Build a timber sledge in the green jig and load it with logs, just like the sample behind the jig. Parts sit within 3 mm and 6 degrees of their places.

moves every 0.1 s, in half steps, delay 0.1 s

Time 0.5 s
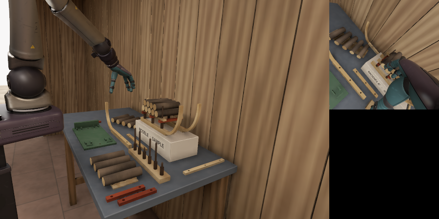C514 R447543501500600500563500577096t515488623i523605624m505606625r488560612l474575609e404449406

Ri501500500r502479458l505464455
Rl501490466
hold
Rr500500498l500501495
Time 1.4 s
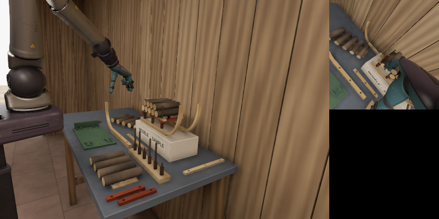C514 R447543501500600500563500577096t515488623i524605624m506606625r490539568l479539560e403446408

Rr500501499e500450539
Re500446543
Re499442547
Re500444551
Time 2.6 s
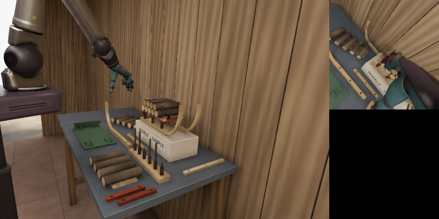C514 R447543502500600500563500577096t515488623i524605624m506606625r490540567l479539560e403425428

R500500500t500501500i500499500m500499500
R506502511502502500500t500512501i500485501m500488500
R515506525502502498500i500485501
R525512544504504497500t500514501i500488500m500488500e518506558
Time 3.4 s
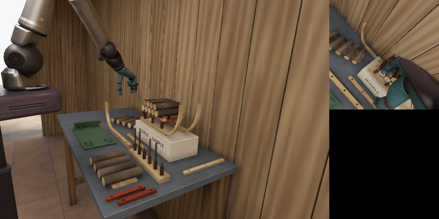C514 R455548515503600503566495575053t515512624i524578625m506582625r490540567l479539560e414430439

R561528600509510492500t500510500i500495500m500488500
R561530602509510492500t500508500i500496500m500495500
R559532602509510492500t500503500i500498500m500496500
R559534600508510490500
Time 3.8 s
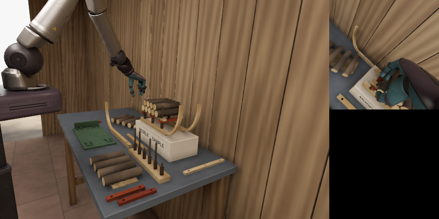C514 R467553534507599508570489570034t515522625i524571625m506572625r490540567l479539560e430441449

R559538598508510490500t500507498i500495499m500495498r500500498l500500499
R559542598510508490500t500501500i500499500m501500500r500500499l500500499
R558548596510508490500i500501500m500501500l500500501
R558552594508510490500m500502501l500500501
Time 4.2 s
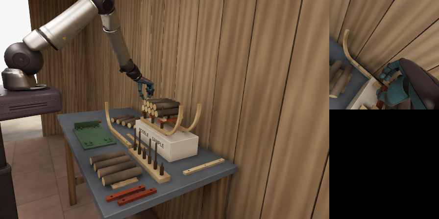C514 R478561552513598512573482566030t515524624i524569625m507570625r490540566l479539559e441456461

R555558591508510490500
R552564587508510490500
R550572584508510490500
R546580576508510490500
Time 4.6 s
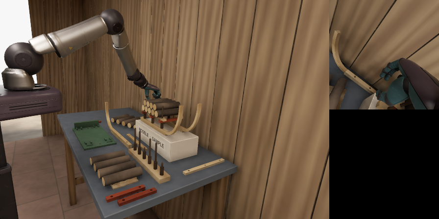C514 R488573568519597515576475560032t515523625i524570625m506570625r490540566l479539560e445473474

R540588567508510490500
R533592552508508490500
R524592538506508491500
R517584523507506493500
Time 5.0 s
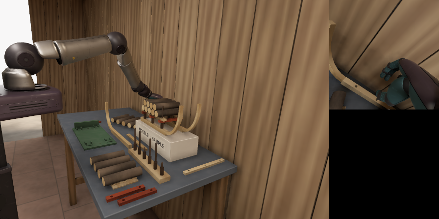C514 R494589579525595518577469555032t515523625i524570625m506570625r490540566l479539560e445493485

R509568513505506493500
R503546504
R500522500
R500508498
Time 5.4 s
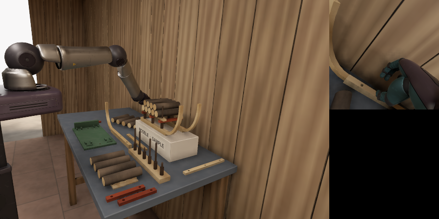C514 R496599581528594518578466553032t515523625i524570625m506570625r490540566l479539560e444503488

R502500498502500500500
hold
hold
hold
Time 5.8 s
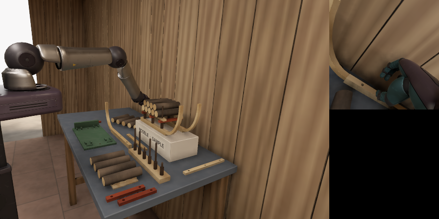C514 R496599581529594519578466553032t515523625i524570625m506570625r490540566l479539560e444503488

hold
hold
R499496496
hold
R499496496
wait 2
R506512501t500504500i500499500m500498500
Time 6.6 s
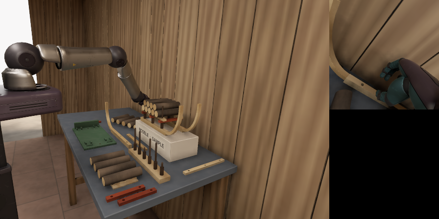C514 R496599581529594519578466553032t515523625i524570625m506570625r490540566l479539560e444503488

R515530505500502500500t501508499i500497500m500496499r500500499l500500498
R515554505t500504500i500499500m500498500r500501500l500500499
R509566504t500498500i500499500r500500501l501500500
R504562499r500500501l500500501
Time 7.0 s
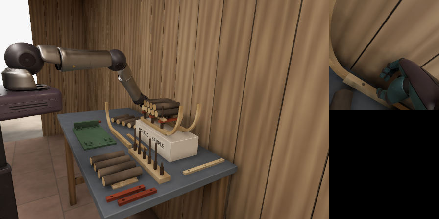C514 R498605582528594519578466552024t516529624i524569625m506568625r490540565l478539559e443511490

R500548498
R499528496
hold
hold
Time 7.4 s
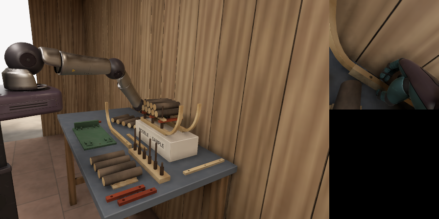C514 R498614582529594519578466552028t515525624i524568625m506568625r490540566l478539560e441517491

hold
Rt500505500i500495500m500495500
hold
Rt500505500i500495500m500495500
R500498498t500504500i500495500m500495500
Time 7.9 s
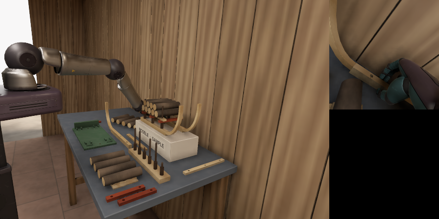C514 R498614582529594519578466552019t515529624i524564625m506564625r490540566l478539560e441518491

Rt500499500i500495500m500495500
Rt500504499i500498499m500498499
Rt501515496i499495498m500494497r500500498l501500498
Rt502526491i498491496m499491495r500500497
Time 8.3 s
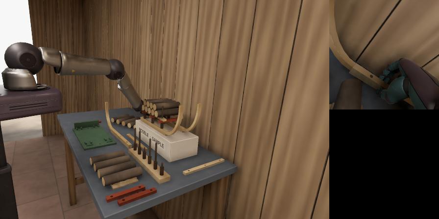C514 R498614582529594519578466552016t515530624i524561625m506561625r490540566l478539560e441518491

R500490498t503527490i498489496m499489495r500500497l501501497
R500474498i498487495m499487494r500500497
R500448498t503526490i498487496r500500497l501500498
R499422496r500500497l500500498
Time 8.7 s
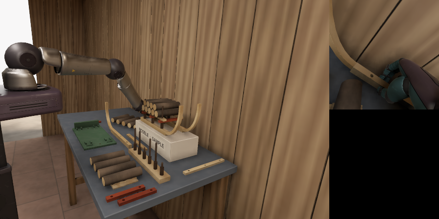C514 R498612582529594519578466552013t515532624i524560625m506560625r490540562l479540556e442514491

R497398495i498488496m500489495r500500497l500500498e518418480
R493378493
R490368490t503527489r500501497l500501498
R485366487
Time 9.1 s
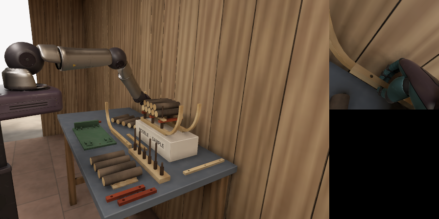C514 R498593582529594519578465552013t515532624i523560625m507560625r490540559l479540554e445497487

R480368484
R476370480r500501499l500501498
R471384477500496502500
R471402475498490502500
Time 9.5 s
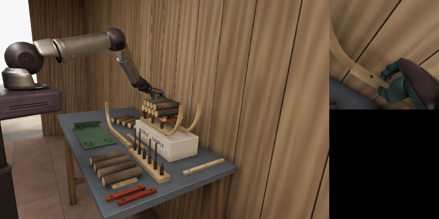C514 R494570579529594519578465552013t515532624i523560625m507560625r490541557l478541552e443478481

R470420473498480502500r499501499e498432449
R470430473498468502500
R467438470498460502500
R463442467498454502500
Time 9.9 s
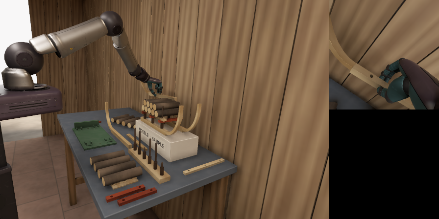C514 R489556575525594522571466562013t515532624i523560625m507560625r490542556l478542551e443466471

R456450462498454502500
R453456459498454502500
R448464455498454502500
R446472454498452502500
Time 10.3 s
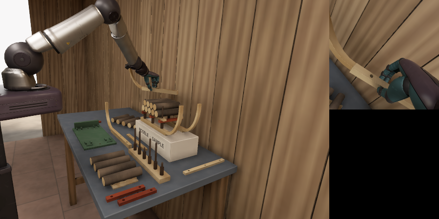C514 R481547569517595527551468580013t515532624i523560625m507560625r490542556l478542551e442457459

R443482452498452502500
R441492453498452502500
R441500453498454502500
R441506453498454502500
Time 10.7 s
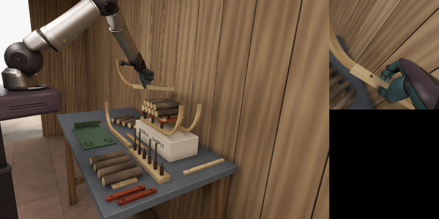C514 R470544561509595530525469592013t515532624i523560625m507560625r490542556l478542551e443454448

R439512453498454500500
R441516453498452500500
R442520455498452500500
R444524456496454501500
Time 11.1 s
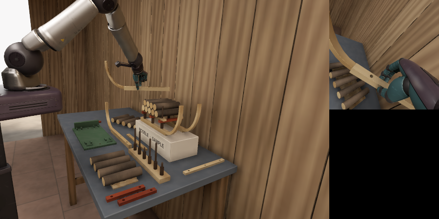C514 R460547553500595530498470595013t515532624i523560625m507560625r490542556l478542551e445454442

R444526456496454501500e497500505
R444526456496454501500e498500511
R442526457498454500500e497500515
R444526456498454500500e496498521
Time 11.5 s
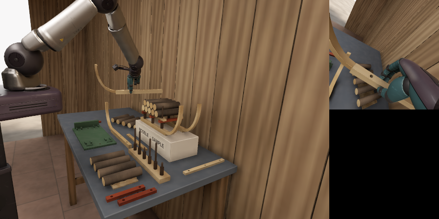C514 R449552546492596527471472592013t515532624i523560625m507560625r490542556l478542551e444454443

R445526458498454500500
R445524458498454500500e494500530
R445526458498454500500e492500532
R443526459498454498500e488498539
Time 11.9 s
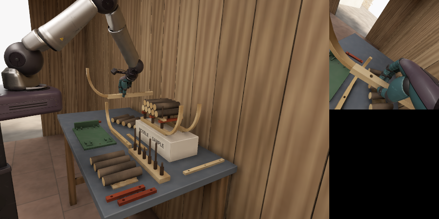C514 R439557538485596523446473580013t515532624i523560625m507560625r490542556l478542551e443454447

R445526458498454498500e488498541
R443524459498452498500e483496546
R444524456498452498500e483498546
R442526457498454498500e479498549
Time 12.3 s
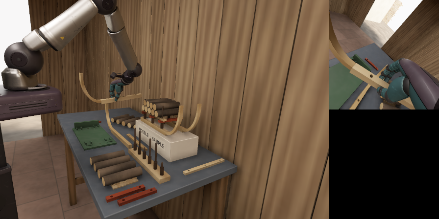C514 R429562531480597516425474561013t515532624i523560625m507560625r490542556l478542551e441453454

R442526457498454498500e474498554
R443526459498454498500e471498559
R443526459498454498500e471498557
R445526458498454498500e465498560
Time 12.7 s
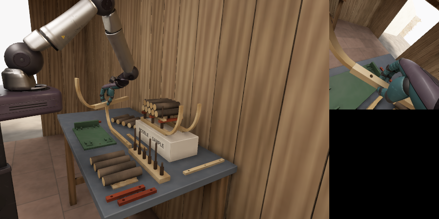C514 R419567523478597509411476538013t515532624i523560625m507560625r490542556l478542551e436452464

R445526458500454498500e460500563
R445526458499454496500e461502559
R445532460499454496500e459506561
R447538462500454498500e457514568
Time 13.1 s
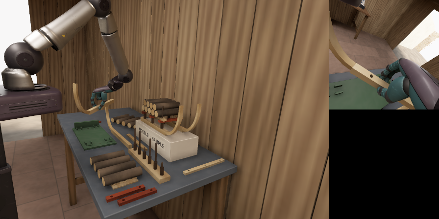C514 R409572516478597503403478511013t515532624i523560625m507560625r490542556l478542551e429452474

R454548466500454498500e450524577
R462556471500454498500e447532582
R469562476499454496500e444542587
R476566480500454498500e440550588
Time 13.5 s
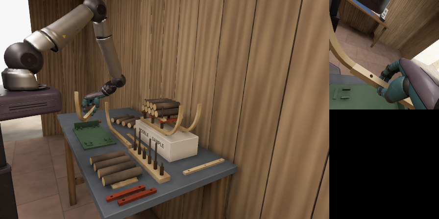C514 R401581510479598496404479483013t515532624i523560625m507560625r490542556l478542551e420458489

R481568486500454498500e437558584
R488570490502454498500e432562579
R493566493502460498500e435562570
R495560497502468498500m499490496r500501500e441558559
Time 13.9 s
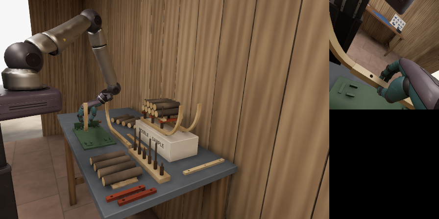C514 R398593508482598491412480457013t515532624i523560625m507560625r490542556l478542551e409468503

R497554496502478498500e452554546
R499550496e470548533
R501538496e486538521
R502520498
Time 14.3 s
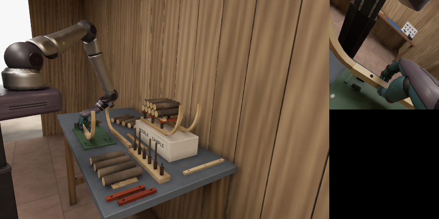C514 R397603508484598489418481446013t515532624i523560625m507560625r490543556l478542551e403477510

hold
R500500498
hold
hold
R496502501498500498500
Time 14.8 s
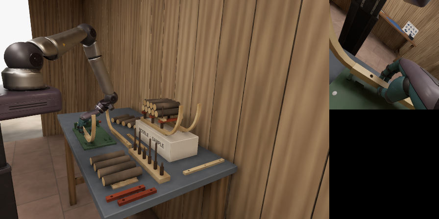C514 R398605508484598490418481446013t515532624i523560625m507560625r490543556l478542551e403478510

R493506506497500496500
R492508510495500497500
R492510512497500496500
R494512509
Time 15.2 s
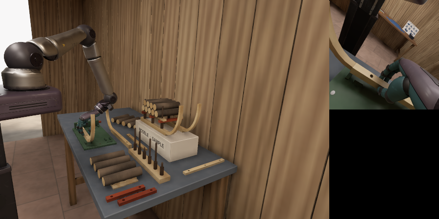C514 R396607509486598488418481447013t515532624i523560625m507560625r490543556l478542551e401480512

R495516505
R496516503
R497512505
R496510503502500502500
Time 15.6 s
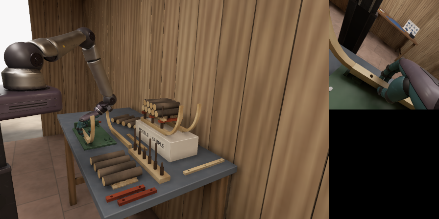C514 R396609511487598487417482447013t515532624i523560625m507560625r490543556l478542551e400483513

R498508498
R500506498504500501500
R500502500502500502500
hold
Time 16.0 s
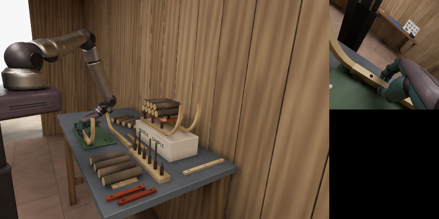C514 R396611511486598488418482446013t515532624i523560625m507560625r490543556l478542551e401484513

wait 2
Rt501514496i499494498m499495498
R498498498t500499500i500499500m500499500
R498496498t500498500i500502500m500502500
R500492498t500496500i500504500m500504500
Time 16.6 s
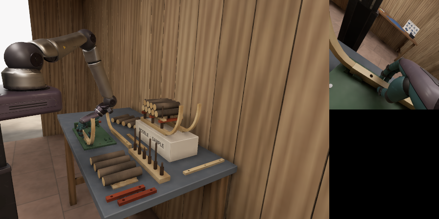C514 R395611511486598488418481446015t516530625i524561625m506561626r490543556l478542551e401484513

R500482498t499492500i500510500m500510500r500499502l500499501
R502470498i500508500r500500504l501497503
R506450499502500498500t500496500m500505500r500499504l501498505
R515434505504500497500r500499503
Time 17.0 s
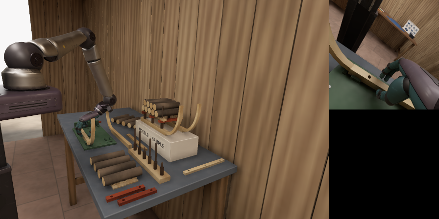C514 R395608511486598488418482446032t515523625i524570625m506570626r490543559l478539553e400479512

R537430519505500495500r500497504l500500502
R560438533505500493500r500499505l500500502
R585456548506500491500r500499503e503490493
R601472557508500490500r500500502l500500502e511512502
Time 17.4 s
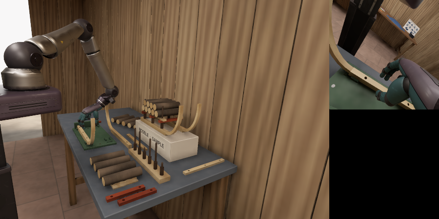C514 R403596516489599491417486446033t515523625i524570625m506571625r490540564l478539557e400472509

R610486561508498490500e520532508
R612496561508498490500r500500501l501500502e517548515
R603508557508500490500e522558516
R588520550508500490500
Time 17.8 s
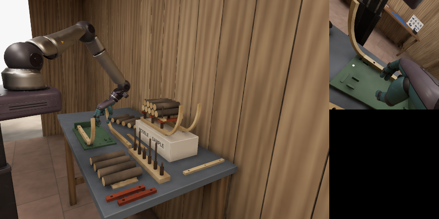C514 R423594527495600496417494445033t515523625i524570625m506570625r490540566l479539559e403479511

R562530534507500493500
R539534521505500495500
R518524507
R506512501504500497500
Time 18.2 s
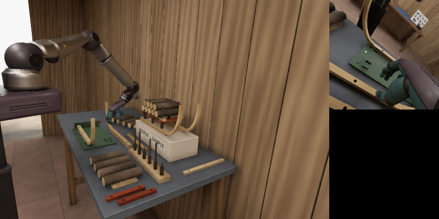C514 R433599533499600499417499445033t515523625i524570625m506570625r490540566l479539559e407487512

hold
hold
hold
R502516498t500504500i500499500m500498500
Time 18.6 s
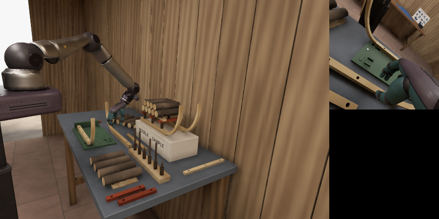C514 R434600534500600500417500445033t515523625i524570625m506570625r490540566l479539559e407487512

R502534498t500510498i500496499m500496498r500500498l500500499
R502556498t500504499i500498500m500498499r500500499l500500501
R500564498t500498500m500500501r500500501l500500501
R499560496m500501501r500500501
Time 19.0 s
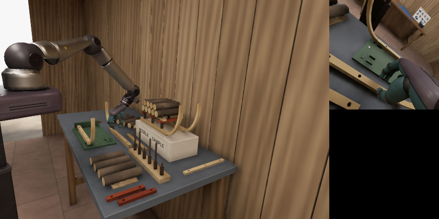C514 R434607534500600500417500445024t515529623i524568625m506568624r490540565l479539559e408494513

R499546496500498498500
R500528498
R500512498500500500500
hold
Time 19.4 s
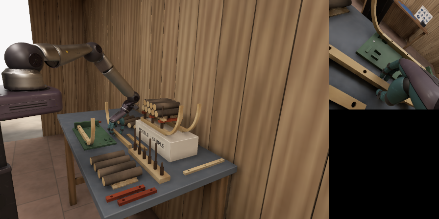C514 R434615534500600500417500444028t515525624i524568625m506568625r490540566l479539560e409499513

hold
Rt500505500i500495500m500495500
hold
Ri500495500m500495500
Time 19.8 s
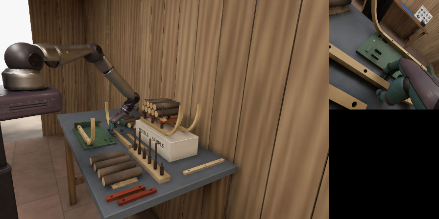C514 R434615534500600500417500445023t515528624i524566625m506566625r490540566l479539560e409500513

Rt500504500i500495500m500495500
Ri500495500m500495500
Rt500503500i500497500m500498500
Rt500508497i499496498m500496498r500500499l500500499
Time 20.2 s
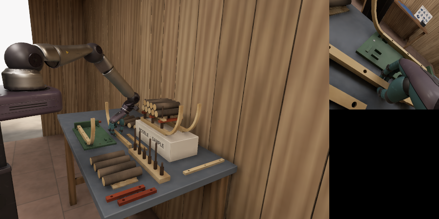C514 R434615534500600500417500445016t515530625i524561626m506561626r490540566l479539560e409500513

Rt502519494i498492497m499492496r500500497l501500497
R499496496t503526489i498488495m499488494
R499484496t503525490r500500497l501501497
R500472498500502500500i498486495m499488494r500500497l501500497
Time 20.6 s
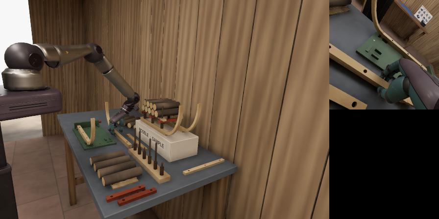C514 R434615533500600500417500445012t516533624i524561625m506560625r490540563l479539557e409499513

R502466498500512500500m499487494r500500497l500500498
R502468498500524500500r500500497l500500498
R501472496500536500500
R499470496500542500500r500501497l500501498e520466486
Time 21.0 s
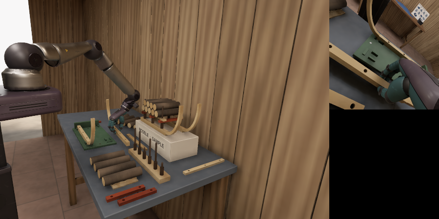C514 R434610534500600500412500453012t515533624i524560625m506560625r490540560l479539554e409494512

R499470496500544500500e521460482
R499468496500546500500e517462484
R499468496500546500500t502524490r500501499l500501498e513460483
R499468496500546500500e509460484
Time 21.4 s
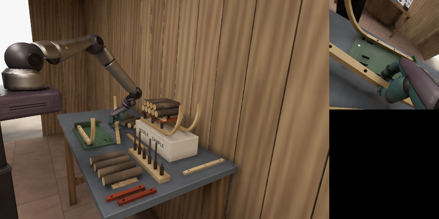C514 R434604533500600499402500479012t515533624i524560625m506560625r490541557l478540553e412487509

R499468496502544500500
R497470496502544500500r499501499
R497468495500546500500
R497468495500546502500
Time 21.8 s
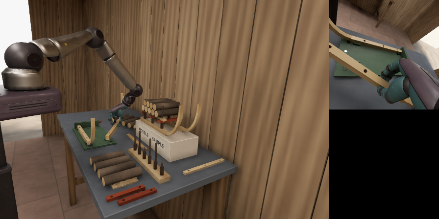C514 R433599533501600500400501506012t515533624i524560625m506560625r490542556l478541551e413479506

R497468495500546500500
R497470495500544500500
R494470493500544500500
R494470493502546500500
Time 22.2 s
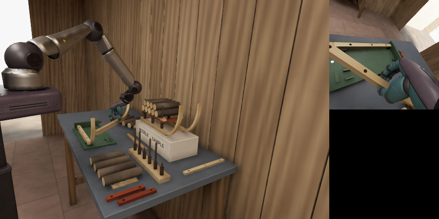C514 R433594533500600499406500534012t515533624i524560625m506560625r490542556l478541551e412471503

R494470491502546500500
R492470491500546500500
R492470491500544500500
R490470490500544500500
